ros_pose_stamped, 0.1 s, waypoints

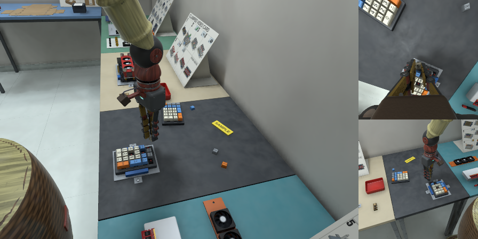R 477 160 77, 2 0 -100, 35 -94 1, 14. Camera 349 -346 552, 31 72 -62, 93 -37 5
pose: {position: {x: 0.4765, y: 0.1601, z: 0.0767}, orientation: {x: 0.984, y: 0.176, z: 0.008, w: 0.003}}
gripper: {position: 0.0143}

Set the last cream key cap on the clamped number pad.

pose: {position: {x: 0.4005, y: 0.1363, z: 0.0687}, orientation: {x: 0.999, y: -0.043, z: 0.003, w: 0.002}}
gripper: {position: 0.0100}
